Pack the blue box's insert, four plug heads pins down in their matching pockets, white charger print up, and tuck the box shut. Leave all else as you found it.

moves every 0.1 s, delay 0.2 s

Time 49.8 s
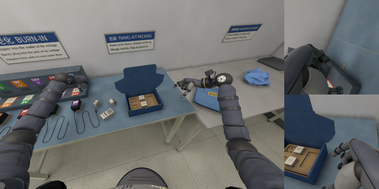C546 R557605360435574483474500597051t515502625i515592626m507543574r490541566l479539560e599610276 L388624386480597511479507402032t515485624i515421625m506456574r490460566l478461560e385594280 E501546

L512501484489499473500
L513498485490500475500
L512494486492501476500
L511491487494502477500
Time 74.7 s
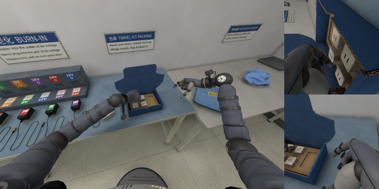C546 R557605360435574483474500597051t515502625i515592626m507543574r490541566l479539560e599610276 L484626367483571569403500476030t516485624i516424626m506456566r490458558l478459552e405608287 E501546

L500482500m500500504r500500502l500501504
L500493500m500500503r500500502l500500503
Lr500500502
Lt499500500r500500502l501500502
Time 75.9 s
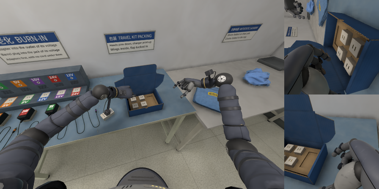C546 R557605360435574483474500597051t515502625i515592626m507543574r490541566l479539560e599610276 L472618360502576565400502502058t515503624i515404626m506456574r490460566l479461560e387596282 E501546

L468501483496520497500
L468502483497520497500
L468503482498520497500
L469503482498520497500
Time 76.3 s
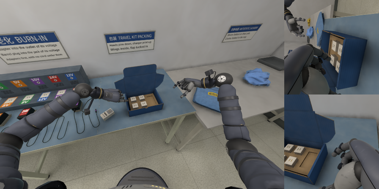C546 R557605360435574483474500597051t515502625i515592626m507543574r490541566l479539560e599610276 L459619352523579558405506529058t515503624i515404626m506456574r490460566l479461560e377589273 E501546

L469503482499520496500
L469504483500520496500
L469506483500520496500
L469508483501519495500
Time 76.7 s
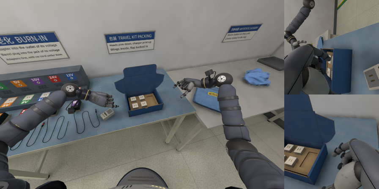C546 R557605360435574483474500597051t515502625i515592626m507543574r490541566l479539560e599610276 L446620344542577548417511555058t515503624i515404626m506456574r490460566l479461560e373587268 E501546

L472511485501518495500
L480514490501516496500
L488516495501513497500
L495512498
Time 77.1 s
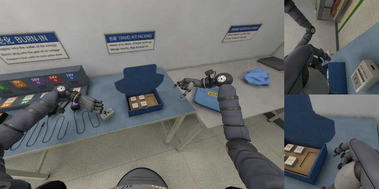C546 R557605360435574483474500597051t515502625i515592626m507543574r490541566l479539560e599610276 L436623338557573538433515573058t515503624i515404626m506456574r490460566l479461560e373587266 E501546

L499505499500502500500
hold
hold
L504511503t500495500i500503500
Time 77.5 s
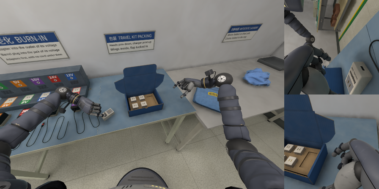C546 R557605360435574483474500597051t515502625i515592626m507543574r490541566l479539560e599610276 L434627337562571533440515579058t515503624i515404626m506456574r490460566l479461560e375590268 E501546

L508523506i500504500
L510528507t500495500i500504500
L509526507t500495500i500504500
L507521505t500495500i500504500
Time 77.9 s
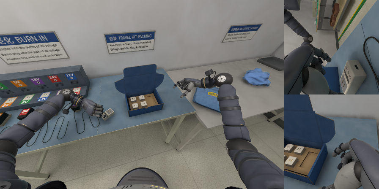C546 R557605360435574483474500597051t515502625i515592626m507543574r490541566l479539560e599610276 L437634339562572533440515579051t515498624i515408626m506456574r490460566l479461560e378594270 E501546

L505515504t500495500
L502508502t500495500i500504500
Lt500495500i500504500
L500500500t500496500i500504500
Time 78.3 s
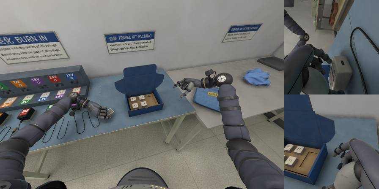C546 R557605360435574483474500597051t515502625i515592626m507543574r490541566l479539560e599610276 L439641341562572533440515579043t515492624i515413626m506456574r490460566l479461560e381597272 E501546

Lt500496500i500504500
Lt500497500i500504500
Lt500497500i500504500
Lt500502500i500504500
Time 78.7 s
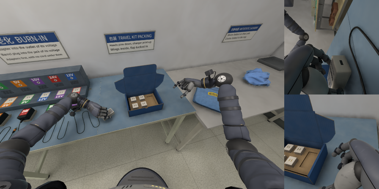C546 R557605360435574483474500597051t515502625i515592626m507543574r490541566l479539560e599610276 L439641341562572533440515579035t515487624i515418626m506456574r490460566l479461560e381597272 E501546

Lt500502500i500505500
Li500505500
Li500506500
Li500506500
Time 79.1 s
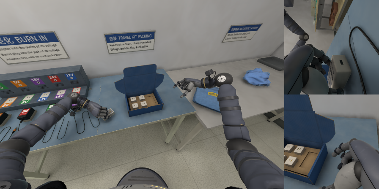C546 R557605360435574483474500597051t515502625i515592626m507543574r490541566l479539560e599610276 L439641341562572533440515579034t515489624i515424626m506456574r490460566l479461560e381597272 E501546

Li500506500
Lt500497500i500503499
Lt500492499i501507498m500500499r500500499l500500499
L500497500t501485499i502512497m500500497r500500497l500500497
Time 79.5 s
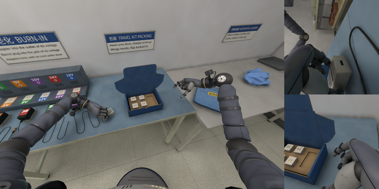C546 R557605360435574483474500597051t515502625i515592626m507543574r490541566l479539560e599610276 L439641341562572533440515579031t515489624i515429626m506456574r490460566l479461560e381597272 E501546

L502486501500497500500t501482498i502516496
L507474502501494500500m500500497r500500497l501500497
L519468505501489500500t501482497i502518496m500500497r500500497l501499497e490490493
L531466509501485500500i502517496m500500497r500500497e492491496
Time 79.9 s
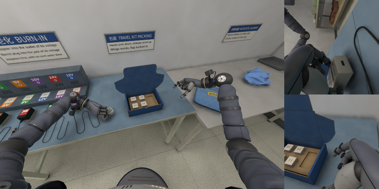C546 R557605360435574483474500597051t515502625i515592626m507543574r490541566l479539560e599610276 L441636342560572536437515576028t515486624i515430625m506456571r490460563l479461557e380596270 E501546

L538468512501483500500m500500497r500500497l500500498
L542472514501483499500m500500497r500500497l500500498
L544476515502483499500
L546479515502483500500m500500497r500499498l500499498
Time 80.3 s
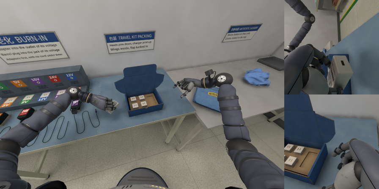C546 R557605360435574483474500597051t515502625i515592626m507543574r490541566l479539560e599610276 L455623347550571549421514559028t515486624i515430625m506456567r490460559l479460554e378593271 E501546

L548482516501483500500
L549485517501483500500
L549487517501484500500m500499498r499499499l500499499
L549489517501484499500
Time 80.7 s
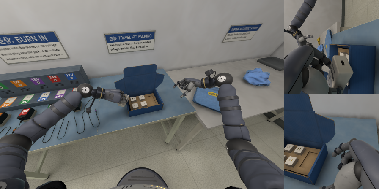C546 R557605360435574483474500597051t515502625i515592626m507543574r490541566l479539560e599610276 L474615354535571561408513538028t515486624i515430625m506456564r491459557l479459552e384595279 E501546

L550492517500484499500
L551496518500484500500r500498499
L551500518500484500500
L550504518500484500500
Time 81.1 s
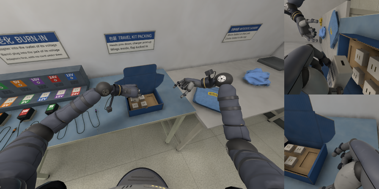C546 R557605360435574483474500597051t515502625i515592626m507543574r490541566l479539560e599610276 L495612362521571567402513516028t515486624i515430625m506455562r490458556l478459551e399599291 E501546

L546511516499484500500
L539517514499486500500
L525522509500489500500
L512522504501493500500
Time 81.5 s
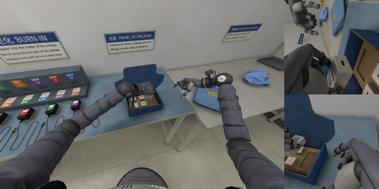C546 R557605360435574483474500597051t515502625i515592626m507543574r490541566l479539560e599610276 L513616369506572569401514494028t515486624i515430625m506455562r490457556l478459551e421606297 E501546

L504515501500496500500
hold
hold
hold
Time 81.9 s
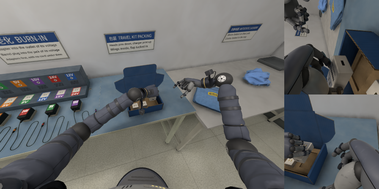C546 R557605360435574483474500597051t515502625i515592626m507543574r490541566l479539560e599610276 L517622370501572569402514487028t515486624i515430625m506455562r490457556l478459551e427610295 E501546

L501506501499500500500
L501511501498499500500
L502514501498499499500
L502513501498499499500
L501513500
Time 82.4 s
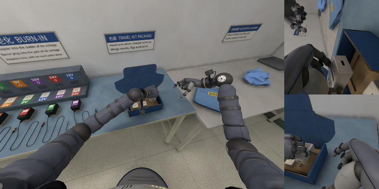C546 R557605360435574483474500597051t515502625i515592626m507543574r490541566l479539560e599610276 L517625370501573568402514486028t515486624i515430625m506455562r490457556l478459551e428611295 E501546

L500513500
L500514500
L500512499
L500507499
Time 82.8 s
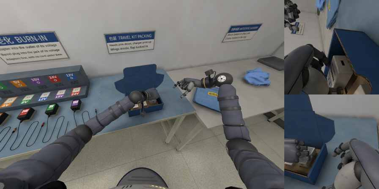C546 R557605360435574483474500597051t515502625i515592626m507543574r490541566l479539560e599610276 L517630370501574567402515485028t515486624i515430625m506455562r490457556l478459551e428612294 E501546

hold
hold
hold
Lt501491499i501509498
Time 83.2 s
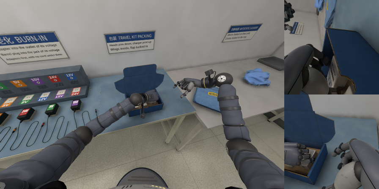C546 R557605360435574483474500597051t515502625i515592626m507543574r490541566l479539560e599610276 L518634370501574567402515485029t515487624i515430625m506455562r490457556l478459551e428614292 E501546

Lt500501500i500501500
Lt500501500i500498500
Lt500502500i500497500
Lt500503500i500496500
hold
Lt500501500i500494500m500501503r500502502l500501501
Lt500497500m500501506r500501504l500501503
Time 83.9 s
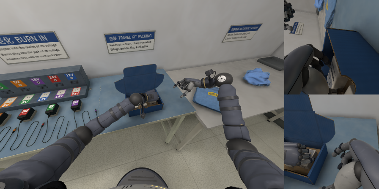C546 R557605360435574483474500597051t515502625i515592626m507543574r490541566l479539560e599610276 L518634370501574567402515485035t515490624i515426625m506455562r490457556l478459551e428614292 E501546

Lt500496500r500503504l501503504
Lm500500506r500501506l501501505
L500495500m500500506r500500504
L500487500r500499503l500500503
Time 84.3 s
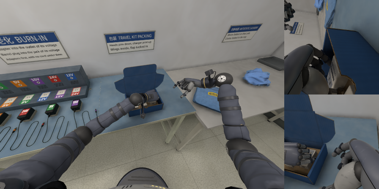C546 R557605360435574483474500597051t515502625i515592626m507543574r490541566l479539560e599610276 L518634370501574567402515485034t515488624i515421625m506456569r490460561l479461555e428614292 E501546

L500477500r500500502
L500469500
L500466500r500501501l500500501
L500467500r500500501
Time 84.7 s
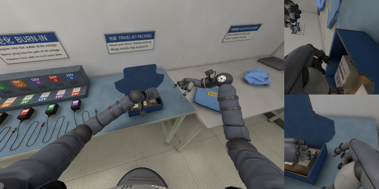C546 R557605360435574483474500597051t515502625i515592626m507543574r490541566l479539560e599610276 L518625370501574567402515485033t515487624i515421625m506456573r490459565l478461558e428611295 E501546

L500476500m500500501r500500501
L500488500
hold
hold
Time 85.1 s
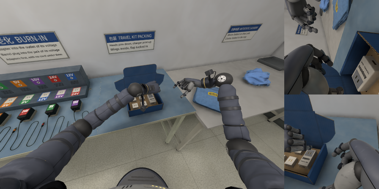C546 R557605360435574483474500597051t515502625i515592626m507543574r490541566l479539560e599610276 L517615370501574567402515485033t515487624i515421625m506456574r490460566l478461559e428607299 E501546

R498496501t500503500i500496500 L497495498498499495500t500496500i500504500
R497491502501501500500t500510500i500489500 L494490496496497490500t500495500i500505500
R495488503t500510500i500489500 L490486494494496487500t500495500i500505500
R495487503501500501500t500510500i500489500 L488484492493495485500t500496500
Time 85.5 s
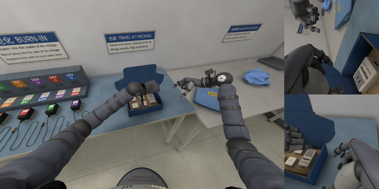C546 R557604360435574483474500597048t515504625i515589626m507543574r490541566l479539560e599609276 L517614370504575566403519484030t515485624i515423625m506456574r490460566l478461559e428607298 E501546

R494485503502499501500t500509500i500495500 L488483492492494484500t500496499i500504499m500500499
R494484504502500501500t500508500i500495500 L488483493491494484500t500498500i500501500m499500500
R493482505502500501500t500499500 L487482493491494484500t500496499i500505499
R492481506502500501500t501504499i501490499m500500499r500500498l500500499 L486483493491493485500t499501500i499499500
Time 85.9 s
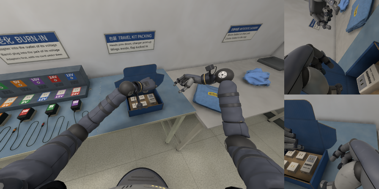C546 R554597362434574485474497597027t515518625i515577626m507543574r490541566l479539560e598607280 L512606366518580557413540472022t516479624i515428625m506456574r490460566l478461559e423611293 E501546

R490480506502500502500t500502499i500498499m500500501r500499500l500499500 L485484493490492485500t499501500
R490480505502500502500t500509499i500493499m500500499r500500499l500500499 L485484493489492485500m501500500
R491481506502500501500t499500500i499503500m500500501r500500501l500500501 L485483494489492486500
R491481506502500501500 L484483494489492487500
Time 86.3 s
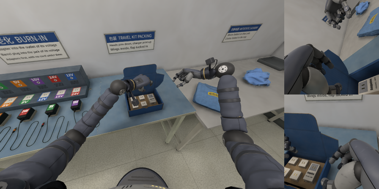C546 R550589365433573487474493596020t515522624i515570625m507543574r490540566l479539559e597604285 L506599363531583547427553456023t515479624i515427625m506456574r490460566l478461559e421615289 E501546

R490481507502500501500i500504501 L483484494489491488500
R490481507502500501500t500499500 L481484495489491488500
R490482507502500501500 L480485496488490488500
R489482507503500501500 L479486496488489489500
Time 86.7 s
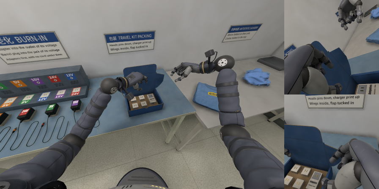C546 R546581368432572489474490596023t515520624i515573626m507543574r490540566l479539560e594601290 L499592360541583538445556439023t515479624i515427625m507456574r490460566l478461559e421617286 E501546

R488483508503500501500 L478487497488489490500
R488483508502500501500 L477488498488489491500
R487484509502500501500 L475490500489488491500e503502498
R487485509502500501500 L474492501489487491500
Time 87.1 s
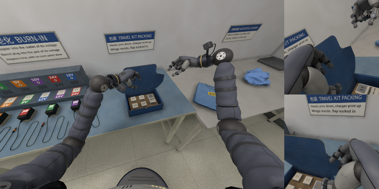C546 R541573371431572491474487596023t515521624i515573626m507543574r490540566l479539560e591597294 L490586358549582531465551421023t515479624i515427625m507456574r490460566l478461559e420618285 E501546

R486486510502500502500 L474495502489487492500
R485487510503500502500 L473496504489486492500
R484489511 L473498505490485492500
R484490512502500501500 L473501506491485493500
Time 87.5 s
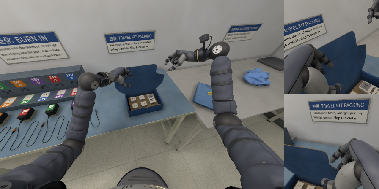C546 R535567375429570494474483595023t515521624i515573626m507543574r490540566l479539560e587593299 L479583359554580528488540409023t515479624i515427625m507456574r490460566l478461559e421619284 E501546

R483493512502501501500 L474503507491485493500
R482496512503501501500 L475505508491485493500
R482500512503500501500 L476507509492484493500
R483503512502500501500 L477508510492484493500
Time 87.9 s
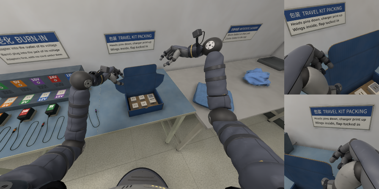C546 R528564381428570496475480595023t515521624i515573626m507543574r490540566l479539560e582591303 L468584362556577529513527405023t515479624i515427625m507456574r490460566l478461559e421619283 E501546

R484504511502500501500 L477509510492484492500
R486506510502500501500 L478509510493484492500
R488507508502500501500 L480510510494484492500
R490508507 L481511510494485492500
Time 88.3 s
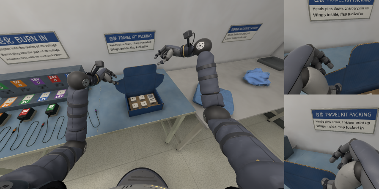C546 R521566386428569498475477594023t515521624i515573626m507543574r490540566l479539560e577590305 L458588367558574534537513408023t515479624i515427625m507456574r490460566l478461559e423621282 E501546

R491507506501500500500 L484510509495487493500
R493506505502501500500 L487508507496489495500
R496504502 L493505504498494497500
L498501501499498499500
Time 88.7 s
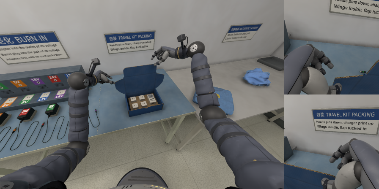C546 R517569389427569500475475593023t515521624i515573626m507543574r490540566l479539560e575591305 L451592371558571540556502417023t515479624i515427625m507456574r490460566l478461559e426622281 E501546

hold
hold
R492507497t501504501i500495500
R484514494i500494500
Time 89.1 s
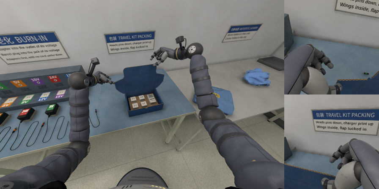C546 R517569389427569500476474593023t515521624i515573626m507543574r490540566l479539560e574592305 L450592371558571541557500418023t515479624i515427625m507456574r490460566l478461559e427622281 E501546

R481516494t500505500i499494500e497512494
R485513495t500506500i500494500e503506496
R492509497t500506500i500494500e505503497
Rt500505500i501493500
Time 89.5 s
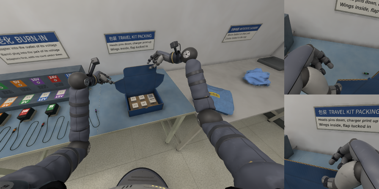C546 R511574387427569501476474593014t515526625i515566626m507543574r490540565l479539560e574595303 L450592371558571540557500418023t515479624i515427625m507456574r490460566l478461559e427622281 E501546

Rt500505500i501493500
Rt500506500i501493500
Rt500506500i501493500
Rt500506499i501493499
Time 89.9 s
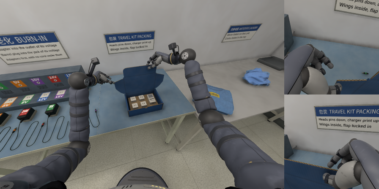C546 R510575387428569501476473593004t515532625i516559626m507543574r490540564l479539560e574595303 L450592371558571541557500418023t515479624i515427625m507456574r490460566l478461559e426622282 E501546

Rt500504498i500496498r500500502
Rt501509497i501493497m500500498r500500501l500500498
Rt501515495i502490495m500500497r500500498l501500497
Rt501518493i502488494m500500497r500500497
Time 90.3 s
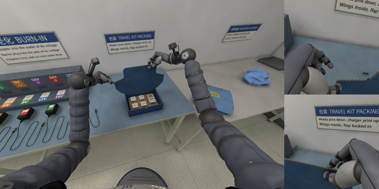C546 R510575387428569501476473593000t515535624i517551624m507544574r490541564l478539559e574595303 L450592371558571541557500418023t515479624i515427625m507456574r490460566l478461559e426622282 E501546

Ri502489495m500500497r500501497l501501497
R497504500499500501500t501517494m500500497r500501497
R497504499500500502500i502488495m500500497l500500498
R498504494506500503500m500500497r500501497l500500498
R500505489512500504500t501515495m500500497l500500498
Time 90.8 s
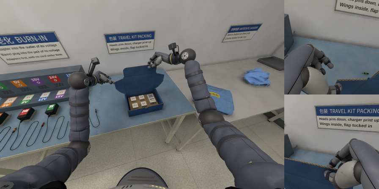C546 R510575386427569500476474593000t516537624i517550624m507544569r490543560l479540555e574596303 L450592371558571541557500418023t515479624i515427625m507456574r490460566l478461559e426622282 E501546

R501506486516500504500
R501506486517500505500i503485493m500500497r500500498l500501498
R500507487517500505500
R499508489517500505500
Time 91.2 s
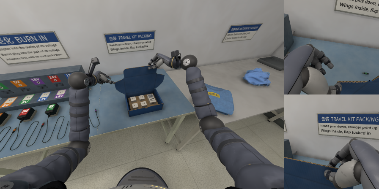C546 R511575383424564513478456587000t516538623i517551625m507544566r490543557l479540553e576606295 L450592371558571540557500418023t515479624i515427625m507456574r490460566l478461559e426622282 E501546

R499510489517499504500t501513495m500501498l500501499
R499513489517499504500
R500517488517499505500
R500521487517500505500t499512496
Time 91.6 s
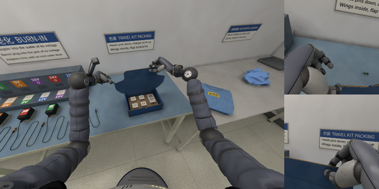C546 R512576378420553528481433572000t517539623i517552625m507544563r490544556l478541551e577615286 L450592372558571541557500418023t515479624i515427625m507456574r490460566l478461559e426622282 E501546

R499526490516500505500t500514495i503485494
R497531493515499505500e485520474
R496534497515499505500e482517478
R496529499516499505500e477514484
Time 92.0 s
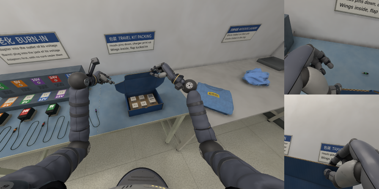C546 R514581373417539541486416552000t517541623i519554626m507545563r490544555l478542551e574623276 L450592372558571541557501418023t515479624i515427625m507456574r490460566l478461559e426622283 E501546

R496524499516499505500e474510490
R496520499515499505500e477506496
R497514500510499503500e486502499
Rt503512495
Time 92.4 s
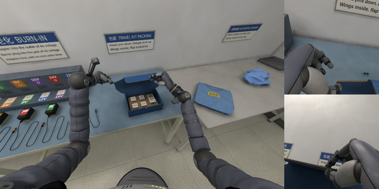C546 R514590372415523548492405531000t515541623i520553626m507545562r490543556l478542551e565628270 L450592371558571541557500418023t515479624i515427625m507456574r490460566l478461559e426622282 E501546

R497503501
Rt504513495
Rt504510496i499487494
Rt501504499i499496499
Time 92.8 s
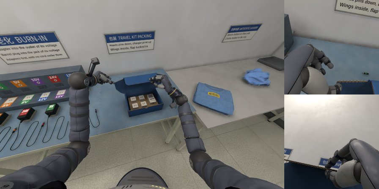C546 R514592372414518549494403525000t515540623i520553626m507545562r490543556l478542551e564628270 L450592371558571541557500418023t515479624i515427625m507456574r490460566l478461559e426622282 E501546

Rt500499500i501501500
Rt500498500i501502500
Rt501497500i501502500
Rt500496500i500503500
Rt500487501i499514500m500499505r500499502l501498504
